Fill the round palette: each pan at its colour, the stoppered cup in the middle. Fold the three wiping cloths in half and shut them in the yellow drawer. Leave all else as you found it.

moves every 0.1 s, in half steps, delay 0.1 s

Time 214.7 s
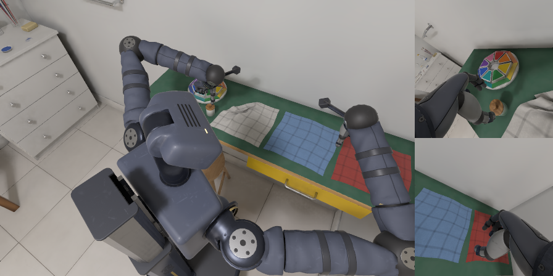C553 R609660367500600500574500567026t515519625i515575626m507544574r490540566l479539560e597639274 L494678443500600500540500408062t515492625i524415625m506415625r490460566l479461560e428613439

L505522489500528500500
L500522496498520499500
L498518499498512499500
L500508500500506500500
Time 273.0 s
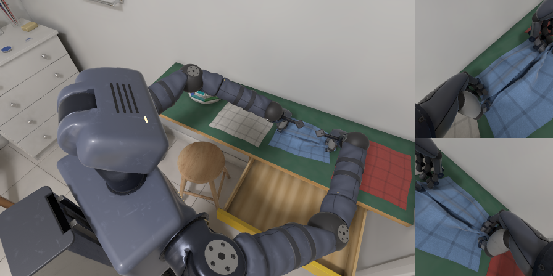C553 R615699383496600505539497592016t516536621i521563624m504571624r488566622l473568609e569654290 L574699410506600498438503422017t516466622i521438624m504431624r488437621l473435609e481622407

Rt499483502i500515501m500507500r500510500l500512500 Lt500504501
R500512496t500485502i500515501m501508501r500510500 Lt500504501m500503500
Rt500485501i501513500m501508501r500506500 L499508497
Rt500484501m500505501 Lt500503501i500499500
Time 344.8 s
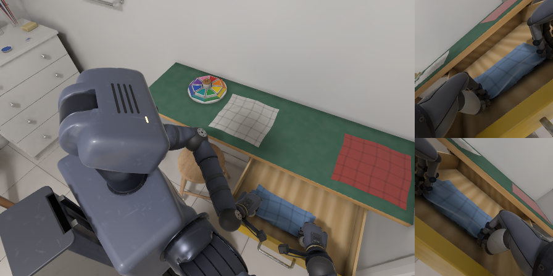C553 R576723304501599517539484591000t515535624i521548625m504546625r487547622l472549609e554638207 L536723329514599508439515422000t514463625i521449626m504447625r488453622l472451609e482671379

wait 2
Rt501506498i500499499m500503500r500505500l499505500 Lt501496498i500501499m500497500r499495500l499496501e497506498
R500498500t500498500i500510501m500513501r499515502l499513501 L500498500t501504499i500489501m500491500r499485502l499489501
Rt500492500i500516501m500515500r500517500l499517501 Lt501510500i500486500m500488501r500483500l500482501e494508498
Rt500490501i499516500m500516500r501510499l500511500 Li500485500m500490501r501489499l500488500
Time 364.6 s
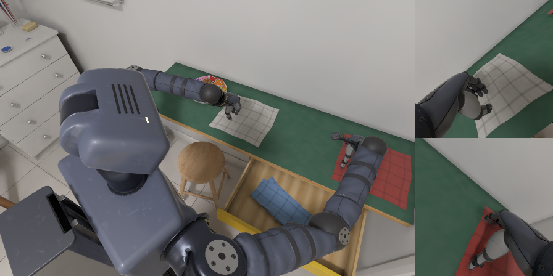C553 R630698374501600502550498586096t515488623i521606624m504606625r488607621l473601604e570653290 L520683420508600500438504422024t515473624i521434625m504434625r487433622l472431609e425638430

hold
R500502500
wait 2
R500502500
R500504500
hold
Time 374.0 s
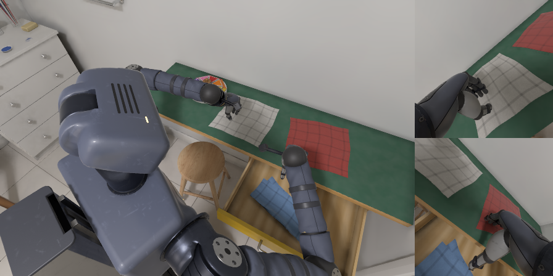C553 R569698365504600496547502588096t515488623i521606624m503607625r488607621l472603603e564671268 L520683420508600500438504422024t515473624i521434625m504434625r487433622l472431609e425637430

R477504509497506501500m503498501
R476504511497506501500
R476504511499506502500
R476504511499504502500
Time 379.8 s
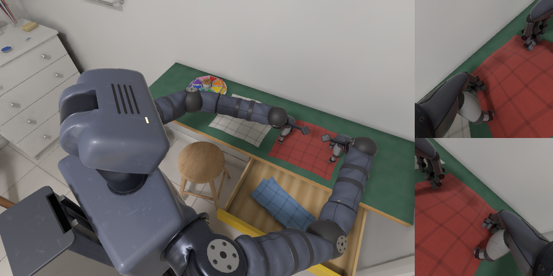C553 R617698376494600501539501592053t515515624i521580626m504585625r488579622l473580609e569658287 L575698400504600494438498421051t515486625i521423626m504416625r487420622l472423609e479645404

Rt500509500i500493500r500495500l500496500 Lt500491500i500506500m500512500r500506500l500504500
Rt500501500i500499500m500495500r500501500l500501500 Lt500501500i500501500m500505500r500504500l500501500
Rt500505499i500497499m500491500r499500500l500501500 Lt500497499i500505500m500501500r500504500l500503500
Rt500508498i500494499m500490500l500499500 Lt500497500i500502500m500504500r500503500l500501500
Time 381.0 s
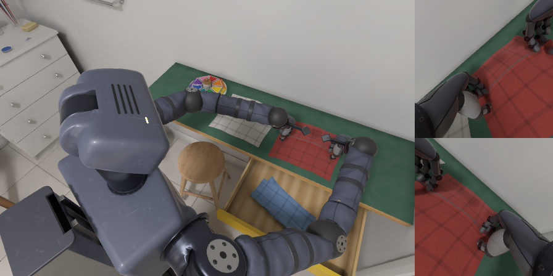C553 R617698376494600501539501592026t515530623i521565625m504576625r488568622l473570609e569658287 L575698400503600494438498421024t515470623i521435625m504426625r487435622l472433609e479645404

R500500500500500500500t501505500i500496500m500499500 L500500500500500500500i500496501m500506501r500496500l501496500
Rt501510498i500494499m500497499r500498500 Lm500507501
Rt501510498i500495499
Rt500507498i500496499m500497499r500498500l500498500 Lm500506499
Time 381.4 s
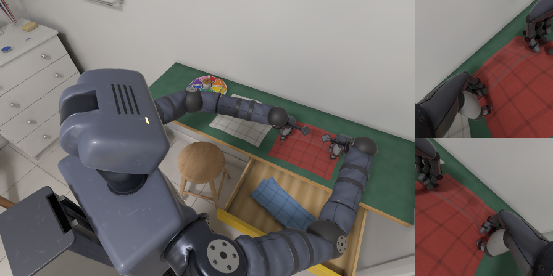C553 R617698376494600501539501592020t516534623i521562624m504575625r487566622l473569609e569658287 L575698400504600495438498421028t515474625i521432625m504430626r487432622l473429609e479645404

Rm500498500
Rt499488503i500508502m500495501r500503500l500503500
Rt499487503i500509502
R500500500i500507501
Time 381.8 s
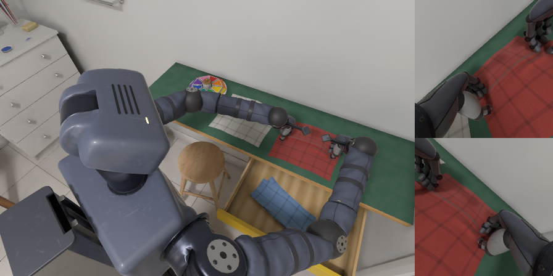C553 R617698376494600501539501592021t515532624i521564625m504571625r487567622l473569609e569658287 L575698400503600495438498421027t515475625i521432625m504433626r487431622l473429609e479645404

Rm500498500 Lm500501499
Rm500498500
Rm500498500 Lm500500499
Rm500498500
hold
Rm500498499
Lm500499501
hold
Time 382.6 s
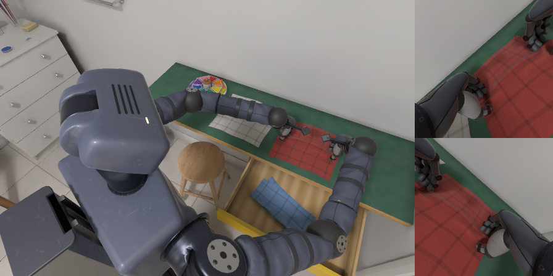C553 R617698376494600501539501592028t515526625i521568625m504568625r487569622l473571609e569658287 L575698400503600494438498421027t515475625i521432625m504433624r487431622l473429609e479645404

hold
Lm499499501
Rm500499500 Lm499498501
R500500500503500499500 L500502500503500499500
R500502500509502496500 L500504500508500495500
R500502500512502496500m500500501 L498504499509500494500
R501502498507500497500m500501500 Lm500497501
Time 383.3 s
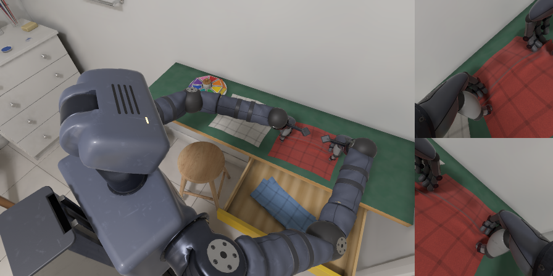C553 R617698376495600504539498592028t515525625i521568625m504567625r487569622l473571609e568659285 L575698400505600497438501421027t515475625i521432625m503433625r487431622l473429609e479645404

Rm500501500 L499504502501500498500m501498500
Lm501500500
hold
Rt500506500i500495500m500495500r500495500l500495500 L502504501t499494500i500505500m500506500r500506500l500505500
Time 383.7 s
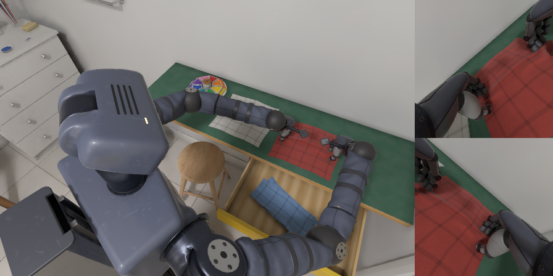C553 R617698376496600507539495592028t515525625i521568625m504568625r487569622l473571609e568660284 L575698400507600499438503421028t516475625i521432625m504431626r487431622l473429609e478645405

hold
Rt500506500i500495500m500495500r500495500l500495500 Li500505500m500506500r500506500l500505500
Rt500507499i500494500m500495500r500495500l500495500 Li500505500m500506499r500506499l500505500
R501506503t500507499m500495500r500495500l500495500 Lt500498499i500506500m500506499r500506500l500505500
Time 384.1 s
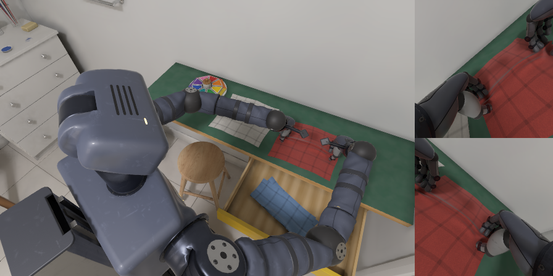C553 R617698375496600507539495592021t515528625i521564626m504564625r487564622l473567609e568660284 L575698399507600499438503421022t515473625i521436626m504436626r487437622l473434609e479645405

Rt500507499i500494500m500495500r500495500l500494500 Li500506500m500506500r500506500l500506500
Rt500502500i500494500m500495500r500495500l500494500 Li500506499m500505500r500505500l500506500
Ri500494500m500495500r500495500l500494500 Li500507500m500505500r500506500l500506500
Ri500493500m500495500r500494500l500494500 Li500506500m500506500r500506500l500506500
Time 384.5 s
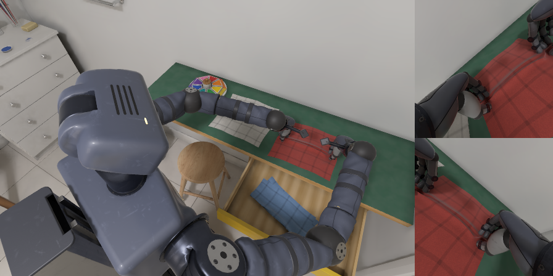C553 R617698376496600507539495592012t515531625i521558626m504558625r487558622l473560610e568660284 L575698400507600499438504421014t515471624i521442626m504442626r487444622l472440610e479645405

Ri500493499m500494500r500494500l500494500 Li500507499m500505500r500506500l500506500
Ri500494498m500494499r500494500l500494500 Li500507498m500506499r500505499l500506500
Rm500494499r500495500 Lm500506499
Rt501510498m500498499 Lt500494499m500501499
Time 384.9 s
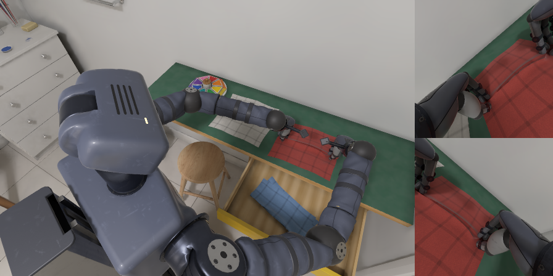C553 R617698376496600507539495592006t515530625i521550625m504552626r487551622l473552610e568660284 L575698400507600499438504421007t515470624i521449626m504448626r487451622l472448610e479645405

Rt501512497i500498500 Lt501491498i499503499m500501499
Rt501512497m500500499
hold
Ri499498499 Lt500495499
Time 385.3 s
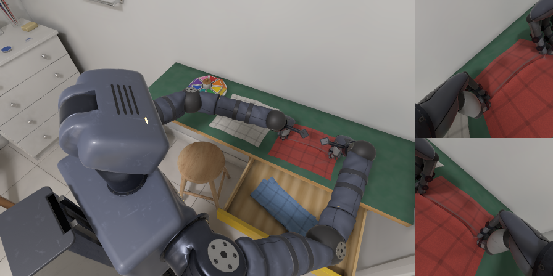C553 R617698376496600507539495592000t515535624i521547624m504550625r487547622l473549610e568660284 L575698400507600499438504421000t515466623i521452625m504450625r487453621l472451610e479645405

Rm500498499
Lm500502499
Li500504498
hold
hold
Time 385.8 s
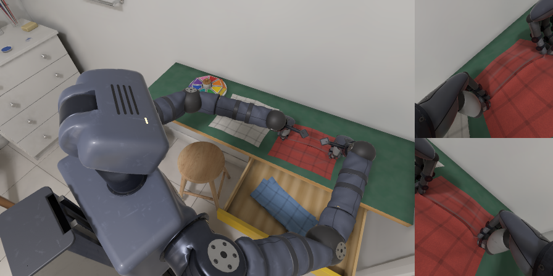C553 R617698376496600507539495592000t515535624i521547624m504550625r487547622l473549610e568661284 L575698400507600499438504421000t515466624i521452625m504450625r487453621l472451610e479645405

Li499504499
hold
hold
hold
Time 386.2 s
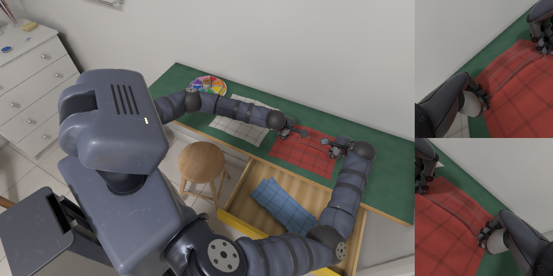C553 R617698376496600507539495592000t515535624i521547624m504550625r487547622l473549610e568661284 L575698400507600499438504421000t515466624i521452625m504450625r487453621l472451610e479645405

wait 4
R503500499 L500500500
R501496498 L500496500
R500488500 L501488498
R499480502 L501480498
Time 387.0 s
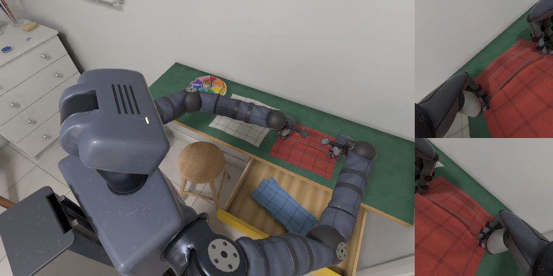C553 R617698376496600507539495592000t515538624i521547624m504549625r487547622l473549610e568660284 L575698400507600499438503421000t515465624i521452625m504451625r487453621l472451610e479645405

R499478502 L501478498501500498500
R498480499 L500482500
R498486499 L500486500
R500490500 L500490500
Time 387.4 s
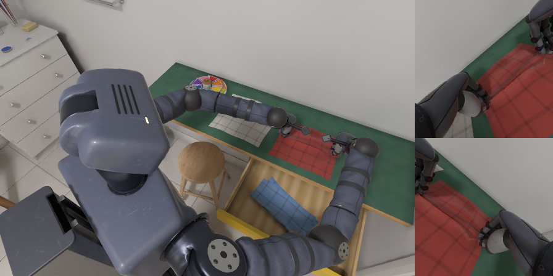C553 R617694376496600507539495592000t514539623i521548625m504549624r487547622l473549610e569659283 L575694399507600499438504421000t515465623i521452625m504452624r487453621l472451610e479644405

Lt501496499
Ri500499499r500504500l500503500
Rl500504500
Rt501502500i500499500m500501501 Lm500501500
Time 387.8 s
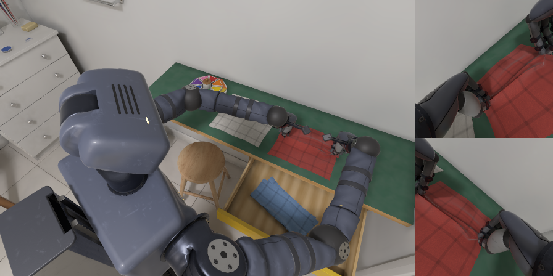C553 R617693376496600507539495592000t514539623i521549625m504549624r487549622l473551610e569659283 L575693399507600499438504421000t515464623i521452625m504452624r487453621l472451610e479643406

Rt501501500i500499500
Lt501496499
Rt501502499
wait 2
Rt501502500
hold
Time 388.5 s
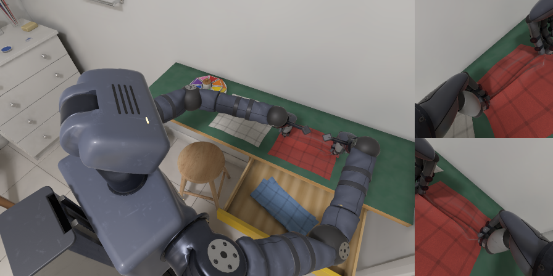C553 R617693376496600507539495592000t514539623i521549625m504549625r487551622l473553610e569659283 L575693399507600499438504421000t514464623i521452625m504453624r487453621l472451610e479643406

hold
hold
Li500503499
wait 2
R498494499 L500492500i500500499m500498500r500496500l500496500
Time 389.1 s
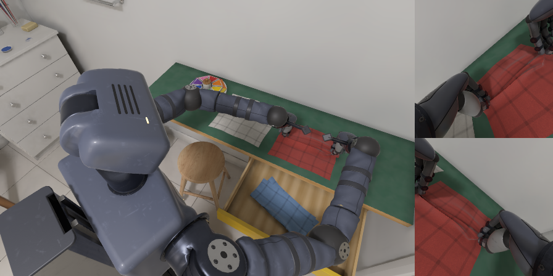C553 R617693376496600507539495592000t514539624i521550625m504549625r487551622l473553610e569659283 L575693399507600499438504421000t515463623i521453625m504453624r487453621l472451610e479643406

R498488499 L498488499t501497499
R499490497 L498490499
Lt501499500i500498500
hold
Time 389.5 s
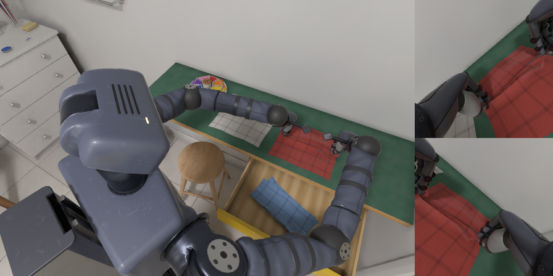C553 R617691375496600507539495592000t514539624i521550625m504549625r487551622l473553610e569658283 L575691399508600499438504421000t514464623i521454624m504451624r487450621l472447610e479642406

Lt501498500
R500498500 L500498500
R498494499 L498494499
R498488499 L498488499
R499482497 L500482500
R498478496 L500480500501500498500
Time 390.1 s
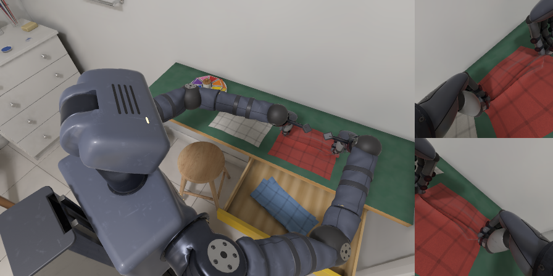C553 R617690375496600507539495592000t514539624i521550625m504549625r487551622l473553610e570658283 L575690399507600499438504421000t514464624i521454624m504451624r487449621l472447610e479642406

R497476498 L499478497
R498478499 L498478499
R499480497 L498480499
R499484497 L500484500
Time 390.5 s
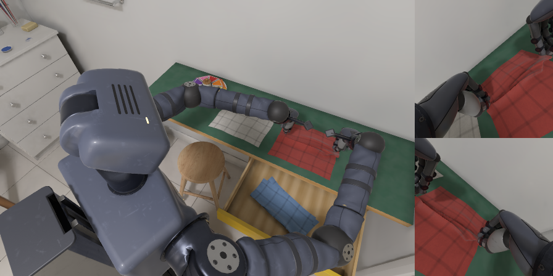C553 R616685375496600507539495592000t514539624i521550625m504549625r487551622l473553610e571656282 L575685399508600500438505421000t514464624i521454624m504451624r487449621l472447610e479640407

R498488499 L500488500
L500494500502500501500
hold
hold
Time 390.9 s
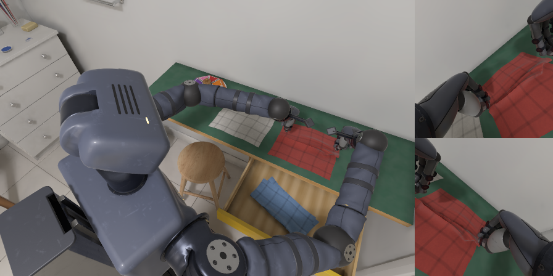C553 R616683374496600507539495592000t514539624i521550625m504549625r487551622l473553610e571656282 L575683399508600500438505421000t514464624i521454624m504451624r487449621l472447610e479639407

L500502500i500497501
R500502500t501496500i500505500m500506500r500506500l498505500 L498504499t501501500i500493501m500495501r500495501l500495500
R499506502t501487501i500513501m500517501r500512500l498515501 L498508499t501508501i501485503m500485502r500487501l500491500
R499510502t500482501i501523501m500521501r500522501l499520500 L500510500t501512501i501479501m500482501r500485500l500482500
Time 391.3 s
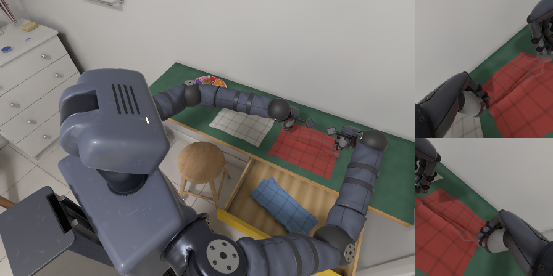C553 R616683374496600507539495592000t515538624i521550625m504551625r487552622l473554610e571656282 L575683399508600501438505422000t514464624i520452625m504450624r487448621l472446610e479639407

R499514502t500485500i500519500m500514499r500516500l501515499 L500512500t500510500i500481501m500486500r501490499l500486500
R500516500m500510499r500510499l501508499 L500514500t500506500i500487499m500492500r500491500l500490499
R500520500m500505500r500504499l501505499 L498518499i500494499l501496499
R499520502i500502500 L498520499
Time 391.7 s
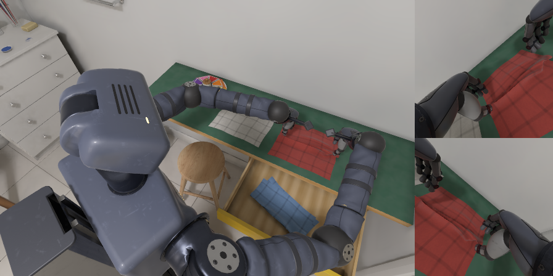C553 R616685375496600507539495592035t515521624i521572626m504570625r487572622l472573609e570657282 L575685399508600501438505421028t515475624i521433626m504432625r488434621l472430610e479640406

R499522502i500501500 L500522500r500499500
R500522500 L499522502
R500522500 L498522499
R500522500 L500522500
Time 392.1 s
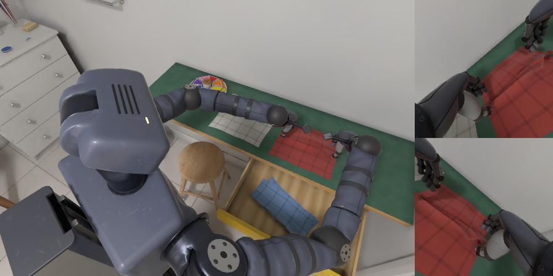C553 R616690375496600507539495592040t515519624i521574625m504574626r487575622l473577609e569659282 L575690399508600501438505422032t515477625i521429626m504430626r487429622l473427609e478643406

R499522502 L500522500e498504499
R501520503 L497522501
R501520503 L497518501
R499518502 L500518500
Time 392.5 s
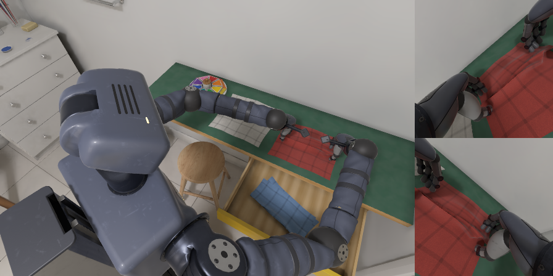C553 R616695375496600507539495592040t515519624i521574625m504574626r487575622l473577609e569660283 L575695399508600501438505422032t515477625i521429626m504430626r487429622l473427609e478644405

R499512502 L500512500
R500508500 L498508499
hold
L500502500
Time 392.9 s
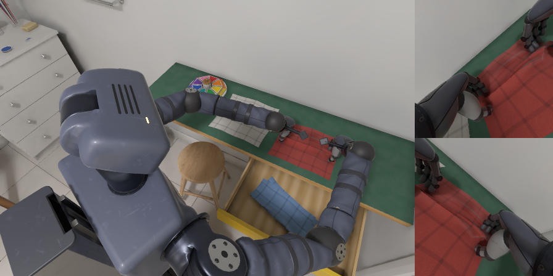C553 R616698376496600507539495592040t515519624i521574625m504574626r487575622l473577609e568661283 L575698399508600501438505421032t515477624i521429626m504430626r487429622l473427609e478646405

R500502500
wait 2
Rt500499501
Rt500504501i500495500m500494500r500495500l500494500 Lt500495500i500506500m500506500r500505500l500505500
hold
Rt500506500i500495500m500494500r500495500l500494500 Lt500494500i500506500m500506500r500505500l500505500
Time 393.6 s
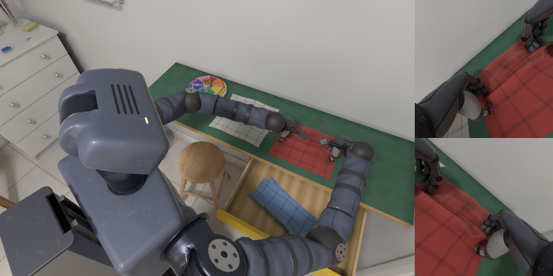C553 R616698375496600507539495592036t515520625i521572625m504571626r487572622l473574609e568661283 L574698399508600501438505422028t515476625i521433626m504433626r487432622l473430609e478646405

Rt500507500i500495500m500494500r500495500l500495500 Lt500494500i500506500m500506500r500506500l500504500
Rt500507499i500495500m500494500r500495500l500495500 Lt500494500i500506500m500506500r500505500l500504500
Rt500508499i500495500m500494500r500495500l500495500 Lt500493500i500506500m500506500r500506500l500504500
Rt500508499i500495500m500494500r500495500l500496500 Lt500493499i500506499m500506499r500506500l500504500
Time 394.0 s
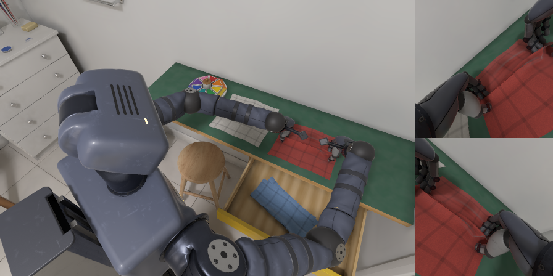C553 R616698375496600507539495592025t515525625i521565625m504564626r487566622l473567609e568661283 L574698399508600501438505422015t515471625i521440626m504441626r487439622l473435609e478646405

Ri500495500m500494500r500495500l500496500 Lt500492499i500507499m500506499r500506500l500504500
Rt500505500i500495500m500494500r500495500l500496500 Lt500493499i500506500m500506500r500506500l500504500
Rt500505500i500495500m500493499r500495500l500496500 Lt500499499m500505500r500506500l500504500
Rt500506500i500494500m500493499r500495500l500496500 Lt500501500i500505499m500505500r500506500l500504500
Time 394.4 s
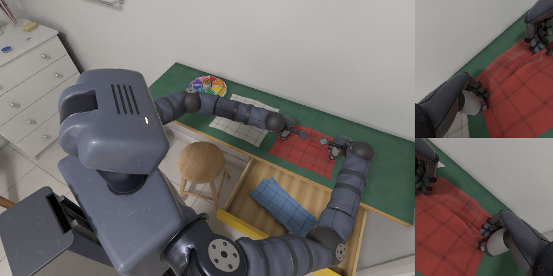C553 R616698376496600507539495592014t515529625i521560626m504558626r487560622l473563609e568661283 L574698399508600501438505421002t515464625i521447626m504447625r487445622l472440609e478646405

Rt500508500i500494500m500494500r500495500l500496500 Lt500498499i500503499m500501499r500506500l500506500
Rt500503499i500494500m500495500r500494500l500496500 Lt501492498i499503498m500500499l500509500
Ri500493499m500495500r500494500l500496500 Lt501488497i499505498m501501499
Rt500505498m501498499r500494500l500495500 Lt501487496i499506498
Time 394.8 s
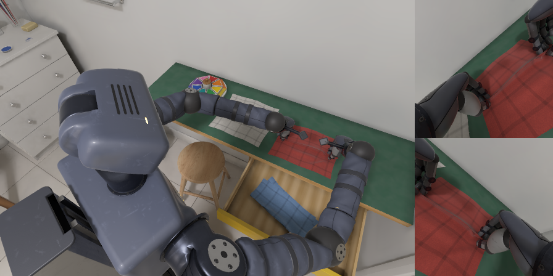C553 R616698376496600507539495592005t515532625i521553626m503550626r487552622l473557609e568661283 L574698399508600501438505421000t515463624i521449625m504450625r487453622l472449609e478646405

Rt500510498i499497499m501498499l500493500
Rt500514497i499497498m501497498 Lm500503499
Rt501516496i499495497
Rm500496498
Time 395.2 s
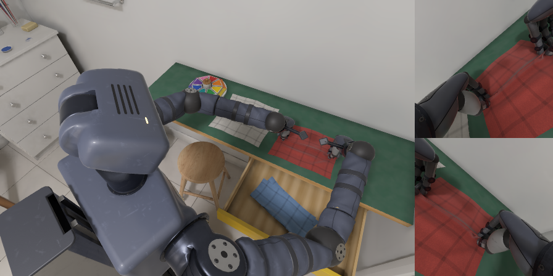C553 R616698376496600507539495592000t515535625i521550626m504550626r487548622l473550609e568661283 L575698399508600501438505421000t515463624i521449626m504450625r487453622l472451609e478646405

Ri500494498m500495498
hold
Rt501515495
hold
Ri499493497
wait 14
R501500498 L500498500
R501496498 L500492500
R501490498 L500486500
R501482498 L500482500
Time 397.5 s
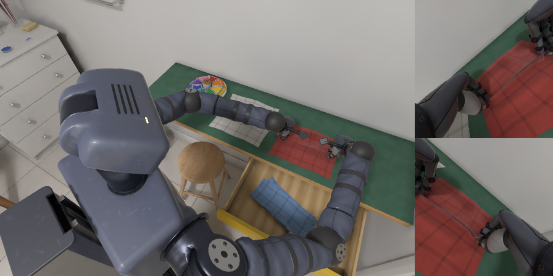C553 R616698376496600507539495592000t516535625i521550625m504550626r487547622l473549609e568661283 L574698399508600501438505421000t515462624i521449626m504450625r487453622l472451609e478646405

R500478500 L500478500
R500476500 L500478500
R500476500 L499478502
R500478500 L499480502
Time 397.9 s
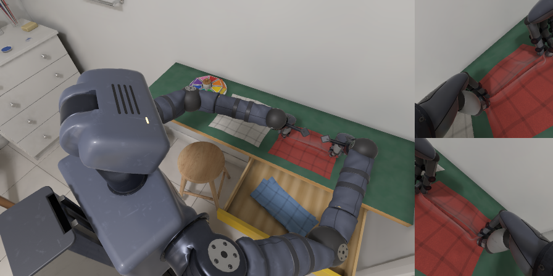C553 R616694375496600507539495592000t516536625i521550625m504550626r487547622l473549609e569660283 L575693399508600501438505421000t515462624i521449626m504450625r487453622l472451609e478644406

R498478499 L500478500
R498478499 L500478500
R500480500 L500480500
R500482500 L500484500
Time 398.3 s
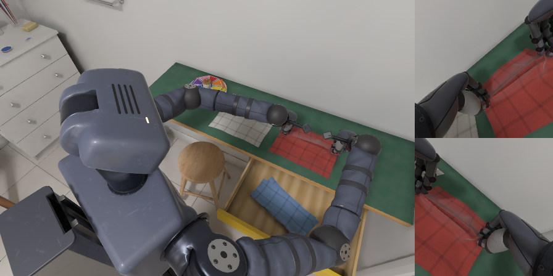C553 R616689375496600507539495592000t516536625i521550625m504550626r487547622l473549609e570658283 L575689399508600501438505421000t515462624i521449626m504450625r487453622l472451609e478642406

R500486500 L500488500
R500492500 L500492500
R500496500 L500496500
L500498500
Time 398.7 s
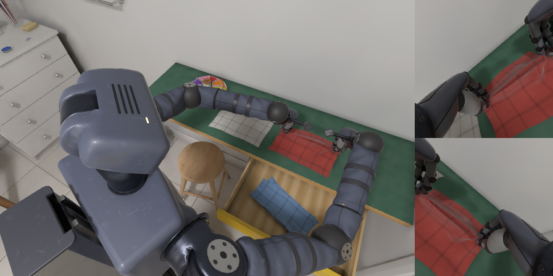C553 R616686375496600507539495592000t516536625i521550625m504550626r487547622l473549609e570657283 L575686399508600501438505421000t515462624i521449626m504450625r487453622l472451609e479641406

hold
hold
hold
R499492497 L498492499e501490503
R499482497 L498482499e500484504
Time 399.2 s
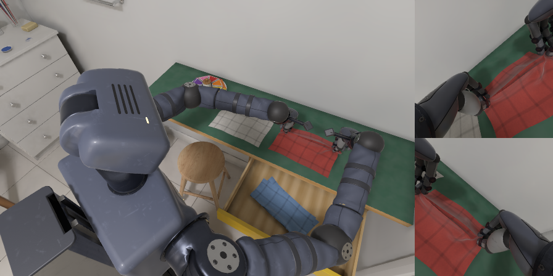C553 R616686375496600507539495592000t516536625i521550625m504550626r487547622l473549609e570657283 L575686399508600501438505421000t515462624i521449626m504450625r487453622l472451609e479641406

R499468497 L498468499
R498460496 L499460497
R498456496501500498500 L499456497
R498454496 L499454497501502498500
